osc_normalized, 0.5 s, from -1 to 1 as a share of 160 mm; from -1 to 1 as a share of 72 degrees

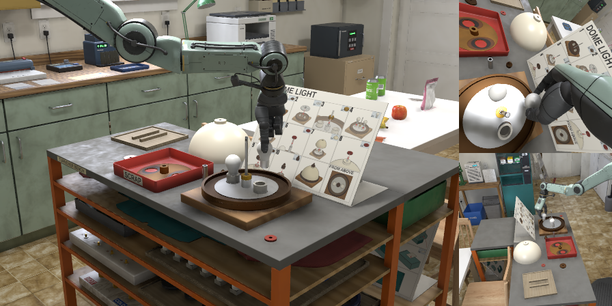R 721 -125 147, -10 -23 -97, 40 88 -25, 22, tips 20 28 148, 20 84 150, 8 54 76, -13 52 67. Base. Camera 148 -1456 606, 32 90 -31, 94 -33 -1

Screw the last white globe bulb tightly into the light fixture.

[-0.265, -0.445, -0.028, -0.004, 0.001, 0.188, 0.88, 0.000, 0.000, 0.000, 0.000, 0.000, 0.000, 0.000, 0.000, 0.000, 0.000, 0.000, 0.000, 0.000, 0.000, 0.000]
